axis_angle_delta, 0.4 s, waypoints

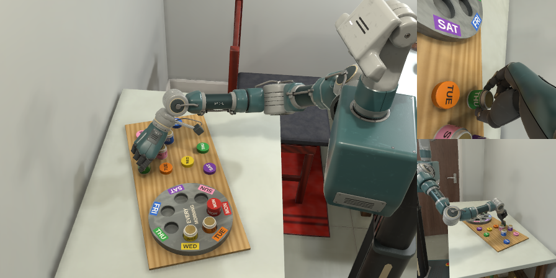R 630 -109 44, 40 -3 -91, 10 100 1, 20, tips 15 22 124, 15 71 125, 6 44 69, -10 40 62, -21 40 56. Base. Camera 185 805 1110, 18 -70 -69, -96 -26 1

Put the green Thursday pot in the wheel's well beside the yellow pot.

position: -1.4 1.7 3.4; rotation: -0.23 -0.55 0.80 0.4; gripper: 0.6; thumb: 0.1 0.7 -0.1; index: 0.1 -0.7 -0.1; middle: 0.0 0.0 -0.4; ring: 0.0 0.0 -0.3; little: 0.0 0.0 -0.3
base: 0.0 -0.1 0.0
